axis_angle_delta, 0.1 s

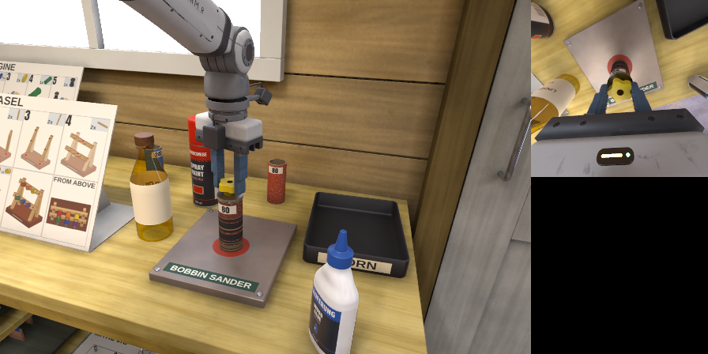R 579 -168 151, -1 0 -100, -50 -87 0, 38. Camera 25 -279 418, 91 8 -41, 9 -100 2

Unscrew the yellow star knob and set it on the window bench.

position: 0.0 0.0 0.0; rotation: 0.00 0.01 1.00 1.0; gripper: 0.0
